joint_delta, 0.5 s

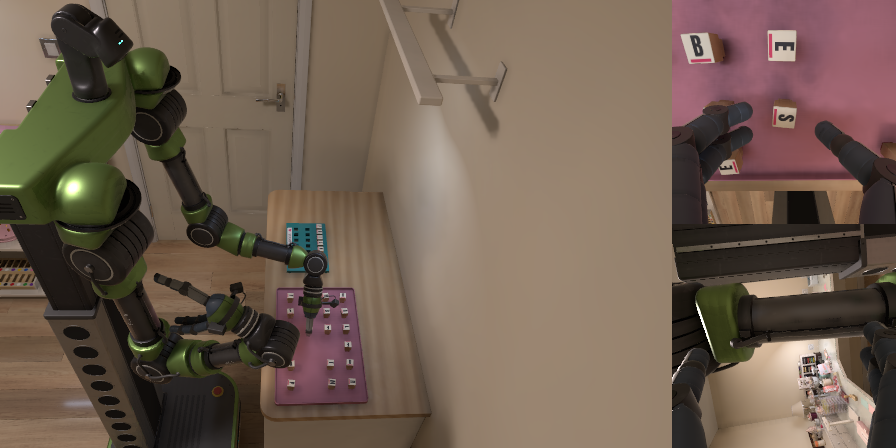R joints 17 0 129 0 108 0, 176 -251 581, -95 29 -11, 10 -3 -99, 126, tips 0 -75 146, 12 74 147, -12 74 147. L joints -13 10 74 39 -81 91, 498 56 62, 0 2 -100, -12 -99 -2, 53, tips 0 35 145, 12 -34 146, -12 -34 147. Torso joints 785. Base. Camera 389 -869 1410, 12 71 -69, 99 -7 10

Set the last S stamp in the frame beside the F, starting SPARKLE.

L501510447505533465463t500483500i500517500m500517500 B500500500
